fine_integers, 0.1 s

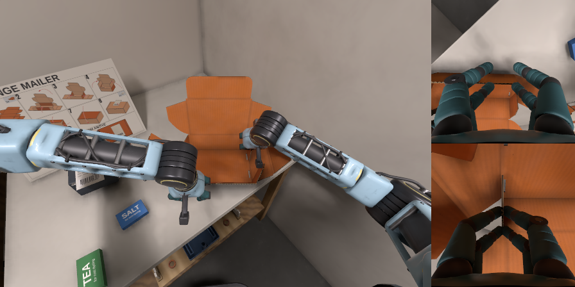R 559 -173 78, 55 -4 -83, 7 100 0, 0, tips 18 -7 130, 19 6 131, -19 4 130, -19 -6 130. L 384 36 87, 27 -2 -96, 8 100 0, 29, tips 19 23 131, 19 -23 131, -19 -22 131, -19 22 131. Base. Head -6 48. Camera 131 -8 567, 66 -7 -75, -10 -100 0
55865,-17343,7785,957,25532,-252,0,1815,-668,12993,1857,554,13083,-1857,359,13034,-1857,-575,13017,38400,3561,8717,1113,28682,-171,2921,1879,2271,13101,1857,-2270,13141,-1857,-2245,13121,-1857,2237,13139,0,0,0,-987,8388

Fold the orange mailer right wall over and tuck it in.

55831,-17337,7402,948,25620,-240,0,1848,1717,11511,1657,-3145,10084,-1857,-3052,10199,-1857,2858,10372,38591,3565,5784,1120,28764,-123,2934,1879,2252,13159,1857,-2249,13153,-1857,-2281,13129,-1857,2207,13150,-14,-4,1,-998,8380
